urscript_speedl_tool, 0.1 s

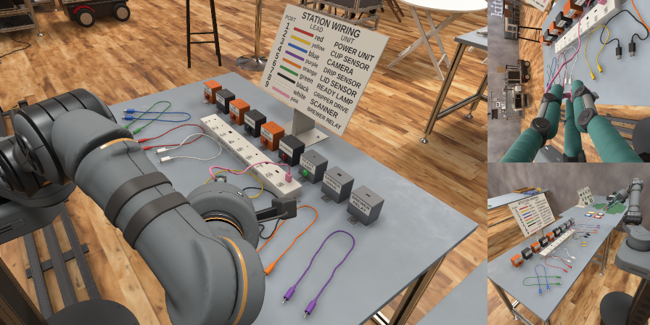R -39 400 432, -4 45 89, 82 52 -22, 15. Base. Camera 694, 0 62 78, 100 0 0

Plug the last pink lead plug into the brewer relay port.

speedl(in_tool([0.000, 0.000, 0.000, 0.00, 0.00, 0.00]), a=5)
rq_move(254)
set_base([0.000, 0.000, 0.00])
